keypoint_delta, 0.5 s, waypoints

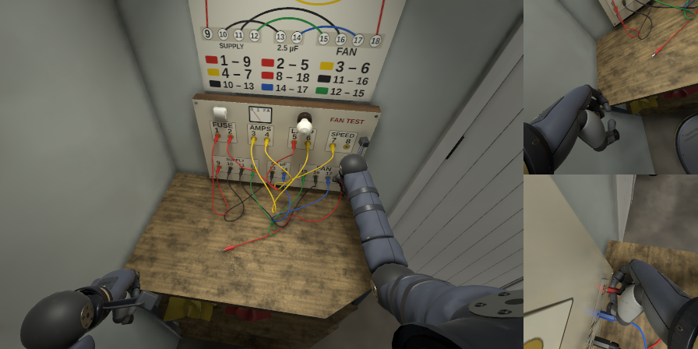R 286 637 586, -32 71 62, 83 53 -18, 0, tips 12 37 105, 18 57 108, 7 45 63, -10 43 56, -22 42 51. L -279 568 156, -1 99 -14, 21 -14 -97, 7, tips 17 -31 106, 18 -63 108, 6 -43 74, -10 -41 66, -22 -39 59. Base. Head -18 46. Camera 728, 0 71 70, 100 0 0

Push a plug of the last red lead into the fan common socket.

R501501504500498502500498502t507510495i502489493m500499504r500498504l500500503 L501501504501499495499500503t500500500i500500500m500500500r500500500l500500500
